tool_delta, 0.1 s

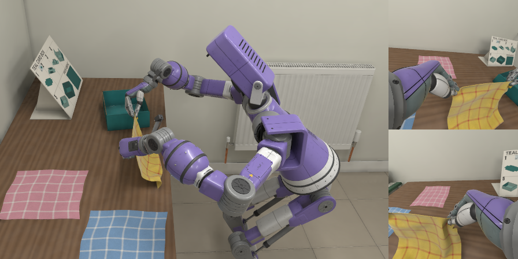R -194 860 1441, 3 79 -62, -100 6 3, 0, tips 16 42 125, 23 50 126, 6 49 127, -12 47 122. L -172 861 1204, -2 71 70, 99 -7 10, 0, tips 13 -44 124, 22 -48 125, 4 -48 125, -13 -47 122. Base. Camera 1051, 3 54 84, 100 -6 0

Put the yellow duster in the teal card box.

R493517512503500499501t503536482i495479490m499487493r500500500 L490483510498500499500t506469483i496518491m501509496r500499500 B500500500
